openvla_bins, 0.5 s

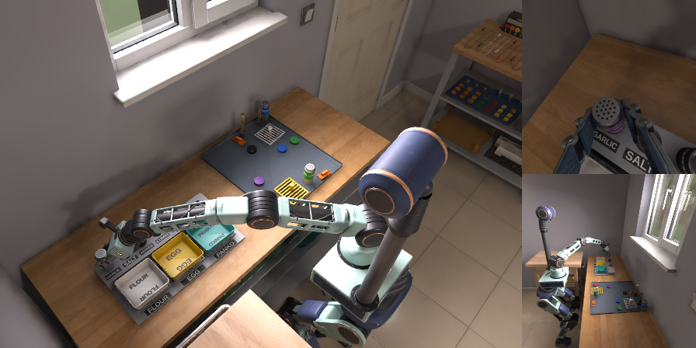R -523 275 1392, -64 46 61, 6 -76 64, 41. Base. Camera 1364, 4 -65 -76

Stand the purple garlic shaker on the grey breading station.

127 141 143 128 128 128 97 128 128 128
